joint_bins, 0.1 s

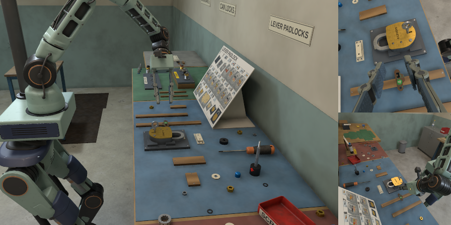R joints -13 33 18 101 -44 74 -39, 479 59 132, 2 -60 -80, -100 -2 0, 40. Torso joints 363. Base. Camera 362 -1042 590, 11 90 -43, 99 -12 1

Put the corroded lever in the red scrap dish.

121 139 125 123 123 133 135 74 128 128 128 128
